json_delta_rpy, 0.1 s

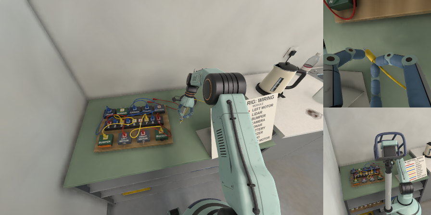R 531 -37 906, -36 26 -90, 72 -54 -44, 18, tips 0 -35 141, 9 0 132, -8 0 132. Base. Camera 49 196 1554, 67 -12 -73, -18 -98 0

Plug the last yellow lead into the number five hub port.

{"arm": {"grip": 0.02, "thumb": {"thumb_x": 0.0, "thumb_y": 3.1, "thumb_z": -0.5}}}
